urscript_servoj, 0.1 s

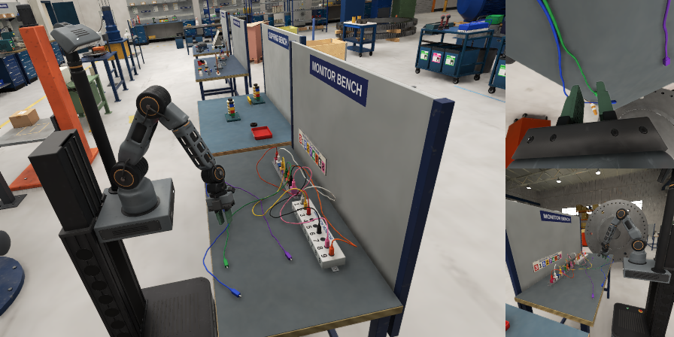R joints 15 25 132 -62 23 -25, 396 -155 86, 10 -38 -92, 92 -32 23, 24. Torso joints 573. Base. Camera 387 -1137 853, 12 86 -49, 98 -18 -8
servoj([0.2578, 0.4374, 2.3067, -1.0886, 0.3975, -0.4377])
rq_move(191)
set_torso([0.573])
set_base([0.000, 0.000, 0.0000])

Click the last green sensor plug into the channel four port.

servoj([0.2892, 0.4789, 2.2982, -1.2825, 0.4721, -0.3983])
